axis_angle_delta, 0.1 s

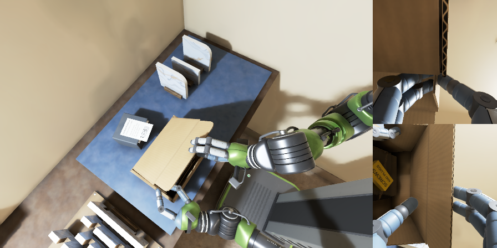R 427 104 265, 91 28 -31, 29 10 95, 46, tips 0 -32 146, 12 31 146, -12 31 147. L 479 247 147, 97 -19 15, 17 98 12, 0, tips 0 10 144, 12 -6 145, -12 -5 145. Base. Camera 358 244 795, 24 -33 -91, -85 -52 -4

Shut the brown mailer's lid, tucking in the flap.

right position: -0.2 0.3 -1.6; rotation: -0.08 1.00 0.02 1.2; gripper: 4.6; thumb: 0.0 0.0 0.0; index: 0.0 0.0 0.0; middle: 0.0 0.0 0.0
left position: 0.2 0.1 -0.1; rotation: 0.74 0.29 0.60 0.5; thumb: 0.0 -1.2 -0.5; index: 0.0 1.7 -1.0; middle: 0.0 0.2 -0.1
base: 0.0 0.0 0.0
